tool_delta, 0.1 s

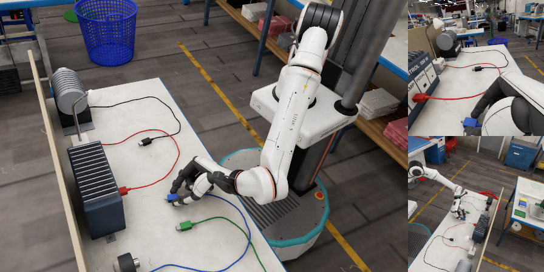R -7 796 590, -64 75 -15, -23 0 97, 7, tips 22 46 177, 22 86 179, 9 62 105, -14 57 94, -30 55 84. Base. Camera 817, 6 69 72, 100 -9 0

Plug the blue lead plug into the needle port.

R500500500500500500493t499506500i501494500m500500500r500500500l500500499
